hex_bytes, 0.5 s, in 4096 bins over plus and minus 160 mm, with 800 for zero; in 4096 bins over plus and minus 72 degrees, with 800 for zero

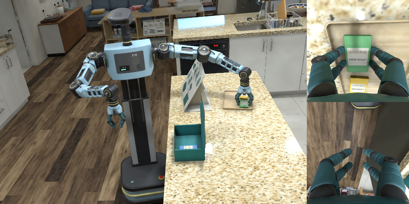R -308 925 1517, 0 100 0, 99 0 10, 26, tips 19 -21 131, 19 21 131, -19 21 131, -19 -21 131. L 522 1035 1838, 0 100 0, -96 0 27, 54, tips 19 35 131, 19 -36 131, -19 -36 131, -19 35 131. Base. Camera 1969, -5 46 88, 99 10 0

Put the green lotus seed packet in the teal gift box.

7FA804803800800800C448008008008008008008008008008008008008358226AD7FE7FD80EAC88007967EB80089A7CC8008947CA80076B7CA800800800
